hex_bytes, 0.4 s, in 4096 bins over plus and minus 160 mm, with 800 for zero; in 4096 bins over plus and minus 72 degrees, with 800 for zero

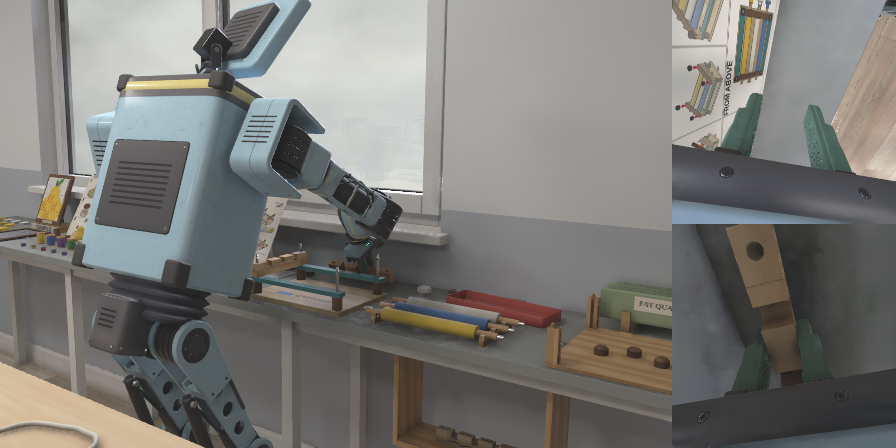R 103 476 2026, 26 91 33, -53 42 -74, 24. L -361 342 2066, 0 100 0, -59 0 -81, 40. Base. Camera 1274, 0 16 99, 100 -1 0

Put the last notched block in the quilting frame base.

80789553F8057FA7F1FF8800800800800800800A2F800800800
